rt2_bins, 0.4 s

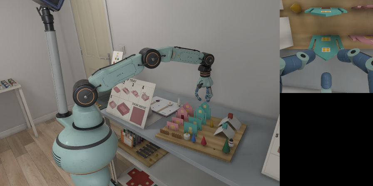R 627 -281 156, 0 0 -100, 33 94 0, 39, tips 0 -27 147, 24 14 146, -24 14 147. Base. Camera -400 -899 701, 59 72 -38, 74 -66 -10

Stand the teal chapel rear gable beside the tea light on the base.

0 128 128 101 126 129 128 212 128 136 128 122 125 128 134 124 128 128 128 128
